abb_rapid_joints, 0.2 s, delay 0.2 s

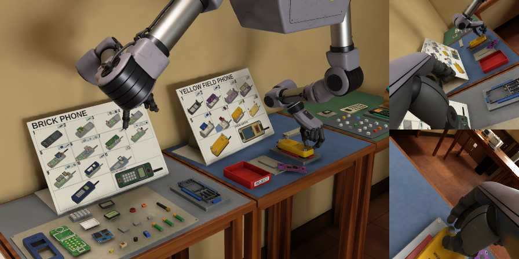R joints -12 6 84 -6 -106 162, 187 -370 56, 0 0 -100, -95 -30 0, 21, tips 15 29 125, 22 65 126, 5 64 125, -11 40 67, -27 38 60. L joints -18 53 125 90 -68 -58, 320 281 293, 0 -17 -98, -18 97 -17, 96, tips 15 12 123, 26 -105 124, 5 -106 125, -16 -106 122, -40 -102 103. Torso joints 736. Base. Camera -834 987 767, 73 -58 -36, -63 -78 -3
T_ROB_R: MoveAbsJ [-12.5,5.5,83.6,-5.9,-106.4,162.0], vmax, fine, tool0;
T_ROB_R: g_MoveTo 20.6;
T_ROB_R: Set_thumb [15.1,29.2,124.5];
T_ROB_R: Set_index [22.1,65.0,125.5];
T_ROB_R: Set_middle [5.0,64.5,125.4];
T_ROB_R: Set_ring [-11.3,39.9,66.6];
T_ROB_R: Set_little [-27.0,37.6,59.9];
T_ROB_L: MoveAbsJ [-17.7,53.2,124.9,89.6,-68.3,-58.2], vmax, fine, tool0;
T_ROB_L: g_MoveTo 96.0;
T_ROB_L: Set_thumb [15.0,12.0,123.1];
T_ROB_L: Set_index [25.9,-105.5,124.4];
T_ROB_L: Set_middle [5.0,-106.2,125.3];
T_ROB_L: Set_ring [-16.1,-106.3,121.7];
T_ROB_L: Set_little [-39.7,-102.0,103.2];
Set_torso [735.9];
Set_base [0.0,0.0,0.0];

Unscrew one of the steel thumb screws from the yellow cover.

T_ROB_R: MoveAbsJ [-12.8,5.4,83.8,-6.0,-106.4,162.1], vmax, fine, tool0;
T_ROB_R: g_MoveTo 10.2;
T_ROB_R: Set_thumb [15.1,33.9,124.5];
T_ROB_R: Set_index [21.1,59.0,125.5];
T_ROB_R: Set_middle [5.0,59.5,125.4];
T_ROB_R: Set_ring [-11.3,40.2,67.0];
T_ROB_R: Set_little [-27.0,37.6,60.0];
